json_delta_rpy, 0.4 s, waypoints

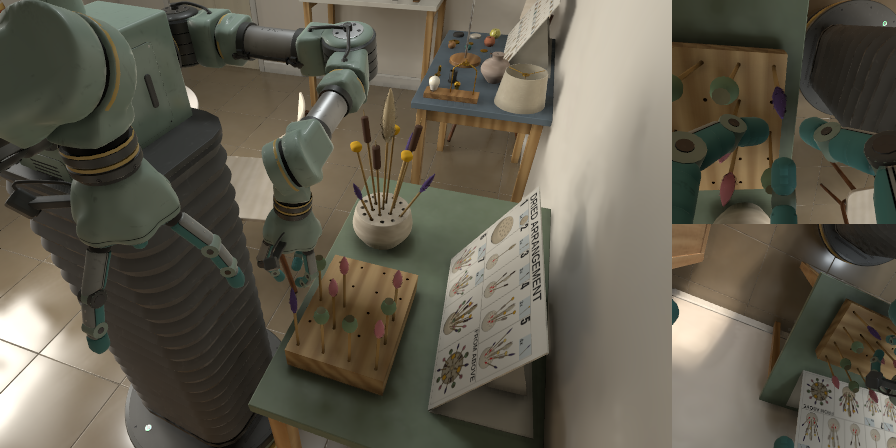R 431 -284 497, 0 0 -100, 0 100 0, 142, tips 0 -82 147, 71 41 147, -71 41 147. L 425 -39 265, -10 -3 -99, -75 -65 10, 25, tips 0 21 147, 18 -10 146, -18 -10 146. Base. Camera 761 -485 862, -36 66 -66, 89 45 -4

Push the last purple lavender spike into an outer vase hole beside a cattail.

{"right": {"position": {"x": 0.0, "y": 0.6, "z": 0.1}, "rotation": {"roll": -0.1, "pitch": 0.0, "yaw": 0.0}}, "left": {"position": {"x": -3.9, "y": -12.7, "z": -8.5}, "rotation": {"roll": -0.1, "pitch": -0.7, "yaw": -3.4}, "grip": 0.17, "index": {"index_x": -0.5, "index_y": 0.5, "index_z": -0.6}, "middle": {"middle_x": 0.0, "middle_y": -0.2, "middle_z": -0.1}}, "base": {"forward": -0.4, "left": -0.3, "turn_left": 0.0}}
